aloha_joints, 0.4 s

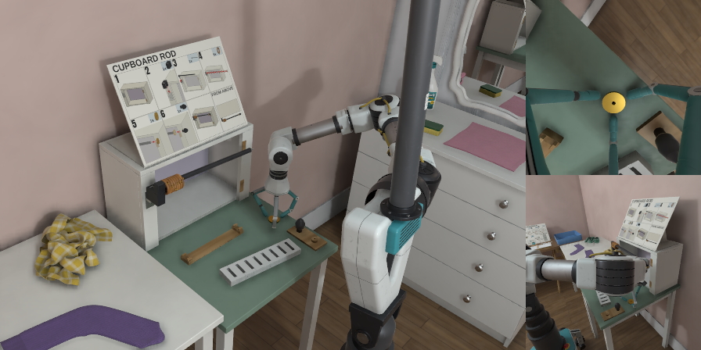R joints 103 57 -119 96 -89 67 32, 526 -286 -15, 0 0 -100, -99 -11 0, 50, tips 0 -31 170, 27 15 170, -27 16 171. Torso joints 263. Base. Camera -282 939 1133, 49 -68 -54, -79 -61 7
[1.796, 0.994, -2.070, 1.681, -1.562, 1.163, 0.562, 0.28, 0.000, -0.031, 0.170, 0.027, 0.015, 0.170, -0.027, 0.016, 0.171, 0.263, 0.000, 0.000, 0.000]

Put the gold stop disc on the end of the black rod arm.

[1.787, 0.992, -2.071, 1.675, -1.563, 1.156, 0.559, 0.26, 0.000, -0.028, 0.168, 0.025, 0.014, 0.167, -0.025, 0.015, 0.167, 0.263, 0.000, 0.000, 0.000]
